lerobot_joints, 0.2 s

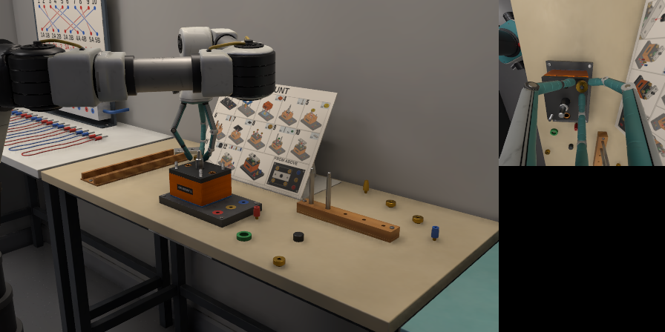R joints 95 73 -88 106 -89 94 -92, 465 -342 114, 0 0 -100, 58 -81 0, 31, tips 0 -22 199, 19 11 199, -19 11 199. Torso joints 312. Base. Camera -829 -868 532, 91 27 -31, 28 -96 -1
{"j1.pos": 95.3, "j2.pos": 72.6, "j3.pos": -87.6, "j4.pos": 106.0, "j5.pos": -88.9, "j6.pos": 93.9, "j7.pos": -92.3, "grip.pos": 18, "thumb_x.pos": 0.0, "thumb_y.pos": -22.1, "thumb_z.pos": 199.1, "index_x.pos": 18.8, "index_y.pos": 10.9, "index_z.pos": 199.3, "middle_x.pos": -18.6, "middle_y.pos": 10.7, "middle_z.pos": 199.3, "t1.pos": 311.6, "forward.pos": 0.0, "left.pos": 0.0, "turn_left.pos": 0.0}

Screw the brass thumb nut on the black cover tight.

{"j1.pos": 95.3, "j2.pos": 72.7, "j3.pos": -87.9, "j4.pos": 106.0, "j5.pos": -89.0, "j6.pos": 93.5, "j7.pos": -128.3, "grip.pos": 17, "thumb_x.pos": 0.0, "thumb_y.pos": -21.7, "thumb_z.pos": 199.0, "index_x.pos": 18.5, "index_y.pos": 10.4, "index_z.pos": 199.2, "middle_x.pos": -18.1, "middle_y.pos": 11.0, "middle_z.pos": 199.3, "t1.pos": 311.9, "forward.pos": 0.0, "left.pos": -0.1, "turn_left.pos": 0.0}
